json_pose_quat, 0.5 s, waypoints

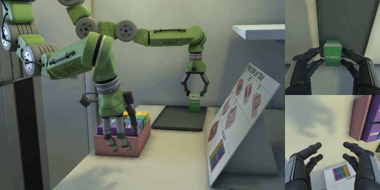R 490 -384 107, 15 27 -95, -2 96 27, 56, tips 19 -36 146, 18 36 147, -18 37 147, -18 -36 146. L 618 303 93, 0 0 -100, -100 1 0, 47, tips 18 31 147, 18 -32 147, -18 -31 147, -18 31 147. Base. Camera 745 -1184 405, -24 95 -21, 97 24 -2
{"right": {"position": [0.490, -0.384, 0.107], "rotation": [0.075, 0.000, 0.988, 0.138], "gripper": 0.056, "thumb": [0.019, -0.036, 0.146], "index": [0.018, 0.036, 0.147], "middle": [-0.018, 0.037, 0.147], "ring": [-0.018, -0.036, 0.146]}, "left": {"position": [0.618, 0.303, 0.093], "rotation": [0.002, 0.702, -0.712, 0.000], "gripper": 0.047, "thumb": [0.018, 0.031, 0.147], "index": [0.018, -0.032, 0.147], "middle": [-0.018, -0.031, 0.147], "ring": [-0.018, 0.031, 0.147]}, "base": [0.000, 0.000, 0.000]}

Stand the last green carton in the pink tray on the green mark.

{"right": {"thumb": [0.019, -0.036, 0.147], "ring": [-0.018, -0.036, 0.147]}, "left": {"position": [0.617, 0.303, 0.106], "rotation": [0.002, 0.696, -0.718, -0.001], "gripper": 0.027, "thumb": [0.018, 0.022, 0.145], "index": [0.018, -0.019, 0.144], "middle": [-0.018, -0.019, 0.144], "ring": [-0.018, 0.018, 0.144]}}
